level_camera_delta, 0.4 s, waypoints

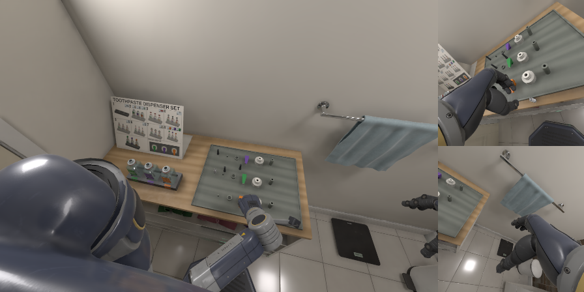R 490 436 105, 0 100 0, 36 0 93, 96, tips 15 -12 123, 21 106 124, 4 106 125, -13 107 122, -28 104 102. L 126 671 215, -1 100 0, 4 0 -100, 22, tips 15 -28 124, 23 -65 125, 6 -65 125, -10 -40 66, -21 -39 60. Base. Head 26 50. Camera 770, 0 77 64, 100 0 0

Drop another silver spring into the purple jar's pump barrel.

R500500500499500500500 L526522489500500499500t500500500i501500500m500500500r500500499l500500500 B500500500
